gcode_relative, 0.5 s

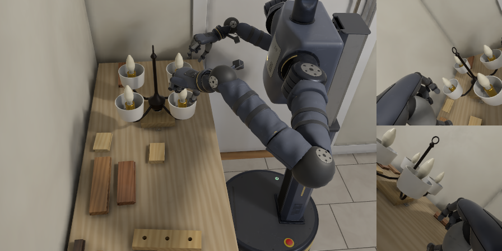R 393 -324 963, 47 24 -85, 76 38 53, 32, tips 15 14 124, 15 79 126, 6 44 74, -10 40 66, -21 39 60. L 428 201 1180, 25 -24 -94, -69 64 -35, 39, tips 15 -10 125, 15 -84 126, 7 -44 74, -10 -40 66, -21 -39 60. Base. Camera 389 1093 1894, 2 -72 -69, -100 -3 0

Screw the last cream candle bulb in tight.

T2 G91 G1 X-4.5 Y86.6 Z-5.0 A-6.5 B-7.7 C-1.7 S38.8
